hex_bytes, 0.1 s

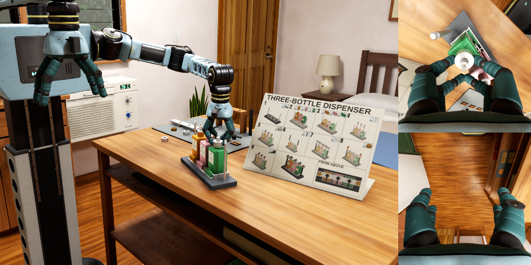R -275 165 777, 0 100 0, 74 0 67, 112, tips 19 -66 131, 19 66 131, -19 66 131, -19 -66 131. L 71 404 1177, 0 100 0, -96 0 27, 25, tips 19 20 130, 19 -21 131, -19 -5 126, -19 5 125. Base. Camera 548, 0 31 95, 100 -1 0

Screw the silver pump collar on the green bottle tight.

800800800800800800000800800800800800800800800800800800800800800800800800800BE580781F8028007E78028007E7803800824803800800800
